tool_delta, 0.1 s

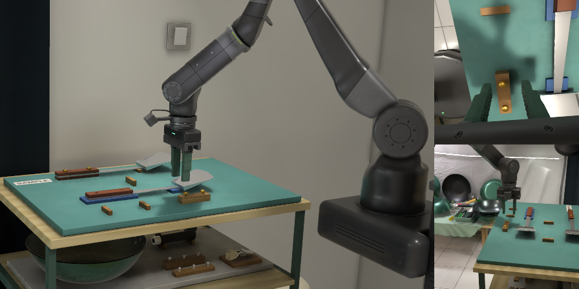R -68 473 1761, 0 100 0, -53 0 85, 40. Base. Camera 565, 1 22 98, 100 -5 0

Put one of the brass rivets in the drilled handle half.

R489493510500500500500 B500500500
